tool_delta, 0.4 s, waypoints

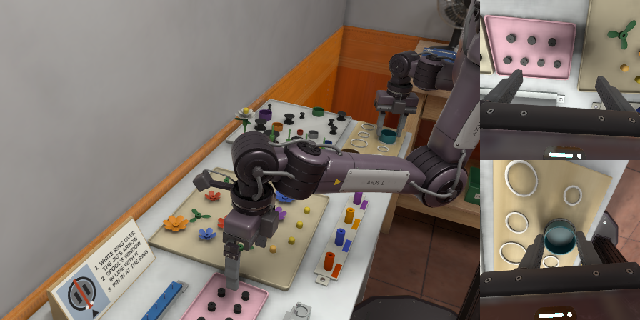R 471 618 1244, -1 100 0, 100 1 -7, 47. L 39 571 621, 0 100 0, 43 0 90, 110. Base. Camera 662, 2 51 86, 100 -5 0

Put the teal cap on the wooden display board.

R500500503500500500515 L500500500500500500500
